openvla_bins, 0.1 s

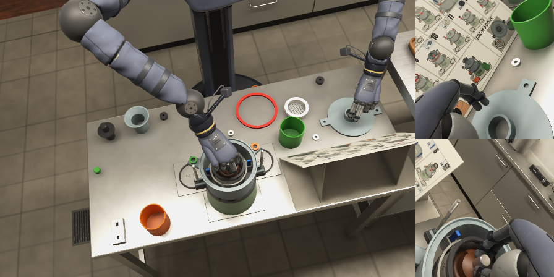R 56 69 1032, 12 51 85, 63 63 -46, 9, tips 15 35 124, 24 59 126, 7 58 125, -10 43 56, -22 41 51. L 510 -107 1272, 10 47 88, 33 -85 42, 64, tips 15 -8 125, 24 -86 126, 6 -86 125, -10 -40 66, -22 -39 60. Base. Camera 1178, -9 -47 -88

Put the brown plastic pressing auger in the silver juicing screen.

128 129 129 128 128 128 0 128 128 128 128 128 128 128 128 128 128 128 128 128 128 128 128 128 128 128 128 128 171 128 128 128 128 128 128 128 128 128 128 128 128 128 128 128 128 128 128
